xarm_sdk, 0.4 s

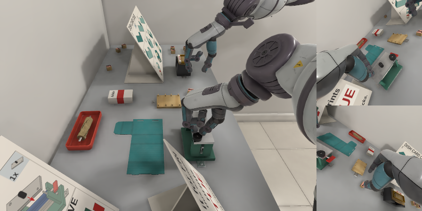R 746 -79 145, 0 0 -100, 93 36 0, 19, tips 21 30 153, 23 85 155, 8 54 93. L 677 218 116, 0 0 -100, -100 6 0, 0, tips 28 -48 151, 26 -70 153, 9 -56 79. Camera 652 580 482, 28 -73 -63, -93 -36 -1
right.set_servo_cartesian([746.3, -79.3, 145.3, -180.0, 0.1, 110.9])
right.set_gripper_position(135)
right.move_thumb(21.2, 30.4, 153.2)
right.move_index(22.9, 85.2, 154.8)
right.move_middle(8.4, 54.0, 92.5)
left.set_servo_cartesian([676.6, 218.0, 115.7, -180.0, -0.1, -93.3])
left.set_gripper_position(0)
left.move_thumb(28.1, -47.8, 151.3)
left.move_index(26.0, -70.2, 152.5)
left.move_middle(9.0, -55.7, 79.3)

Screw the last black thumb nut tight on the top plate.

right.set_servo_cartesian([747.3, -78.6, 145.4, -179.9, 0.2, 110.9])
right.set_gripper_position(133)
right.move_thumb(21.2, 30.5, 153.2)
right.move_index(22.6, 85.5, 154.8)
right.move_middle(8.6, 54.5, 92.2)
left.set_servo_cartesian([676.5, 220.9, 109.4, -180.5, -0.2, -110.0])
left.move_thumb(23.9, -61.8, 146.0)
left.move_index(27.7, -56.5, 147.1)
left.move_middle(9.0, -55.9, 79.0)
